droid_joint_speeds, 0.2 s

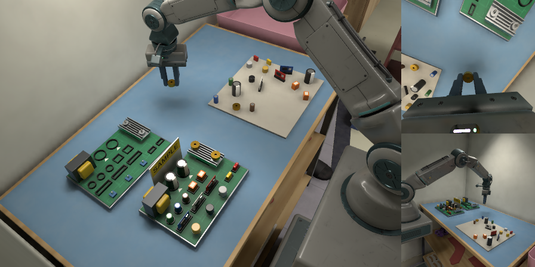R joints 21 51 26 69 -22 65 -112, 694 -82 118, 0 -1 -100, 88 47 0, 24. Torso joints 458. Base. Camera 164 503 774, 39 -52 -76, -84 -54 -6

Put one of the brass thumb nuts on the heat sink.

[-0.35, 0.28, 0.16, -0.47, -0.18, 0.24, -0.55, 1.00, 0.000, 0.000, 0.000, 0.00]
